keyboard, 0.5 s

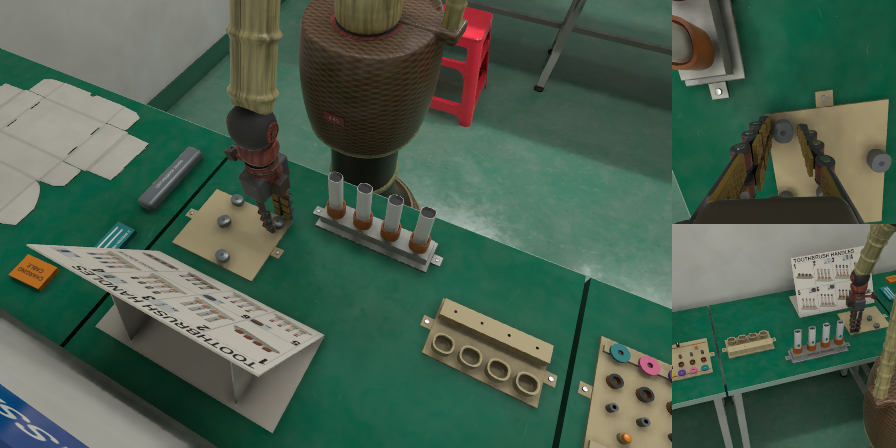R -146 748 507, 0 100 1, -54 1 -84, 35. Base. Camera 787, -1 84 55, 100 2 0

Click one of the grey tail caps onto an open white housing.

> d1 f2 x22
